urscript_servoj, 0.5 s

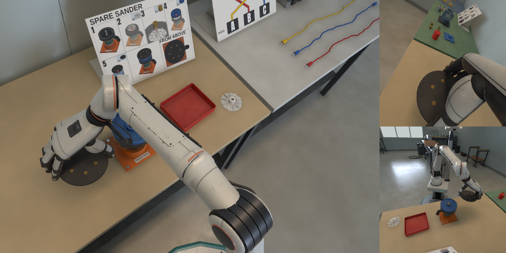R joints -28 20 80 10 88 -105, 504 386 180, -5 -4 -100, -18 98 -3, 136, tips 21 -18 172, 30 147 177, 6 144 178, -18 142 173, -38 136 151. Torso joints 364. Camera 96 302 1093, 45 -25 -86, -24 -96 15
servoj([-0.4899, 0.3408, 1.3994, 0.1783, 1.5388, -1.8370])
rq_move(0)
set_thumb([0.021, -0.018, 0.172])
set_index([0.030, 0.147, 0.177])
set_middle([0.006, 0.144, 0.178])
set_ring([-0.018, 0.142, 0.173])
set_little([-0.038, 0.136, 0.151])
set_torso([0.364])

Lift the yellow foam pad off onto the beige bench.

servoj([-0.6484, 0.3437, 1.6176, 0.3647, 1.1322, -1.6420])
rq_move(16)
set_thumb([0.020, -0.014, 0.173])
set_index([0.029, 0.141, 0.179])
set_middle([0.006, 0.141, 0.178])
set_ring([-0.018, 0.140, 0.173])
set_little([-0.040, 0.142, 0.149])
